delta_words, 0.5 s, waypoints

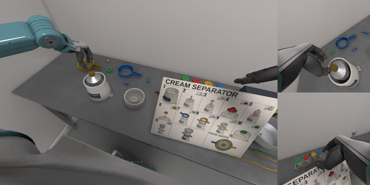R 342 256 250, -26 79 56, 90 0 43, 26, tips 15 19 124, 15 75 126, 7 44 74. L -256 356 447, 0 100 -1, -11 -1 -99, 33, tips 15 -23 124, 24 -71 125, 6 -71 125. Base. Head 20 53. Camera 591, 0 80 60, 100 0 0

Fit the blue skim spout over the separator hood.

R right 0 close 1t501500500m500499500 L up 1 away 2 ccw 63 open 1t500500500i500500500m500500500
